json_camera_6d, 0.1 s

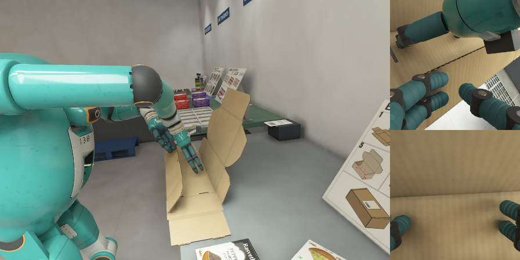R 3 128 869, 46 85 27, 14 24 -96, 93, tips 0 -56 145, 12 54 147, -12 54 146. L -106 73 897, 51 76 -41, -48 -15 -87, 10, tips 0 13 145, 12 -15 148, -12 -14 147. Base. Camera 1197, -9 -95 -29
{"right": {"position": [0.003, 0.128, 0.869], "rotation": [0.880, -0.475, 0.008, 0.137, 0.237, -0.962], "gripper": 0.093, "thumb": [0.000, -0.056, 0.145], "index": [0.012, 0.054, 0.147], "middle": [-0.012, 0.054, 0.146]}, "left": {"position": [-0.106, 0.073, 0.897], "rotation": [0.719, -0.633, -0.288, -0.477, -0.148, -0.866], "gripper": 0.010, "thumb": [0.000, 0.013, 0.145], "index": [0.012, -0.015, 0.148], "middle": [-0.012, -0.014, 0.147]}, "base": [0.000, 0.000, 0.000]}

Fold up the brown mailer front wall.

{"right": {"position": [0.003, 0.139, 0.872], "rotation": [0.883, -0.469, 0.009, 0.137, 0.239, -0.961], "gripper": 0.093, "thumb": [0.000, -0.058, 0.145], "index": [0.012, 0.054, 0.146], "middle": [-0.012, 0.051, 0.148]}, "left": {"position": [-0.129, 0.070, 0.893], "rotation": [0.702, -0.661, -0.266, -0.490, -0.176, -0.854], "gripper": 0.011, "thumb": [0.000, 0.013, 0.145], "index": [0.012, -0.018, 0.148], "middle": [-0.012, -0.012, 0.147]}, "base": [0.000, 0.000, 0.000]}
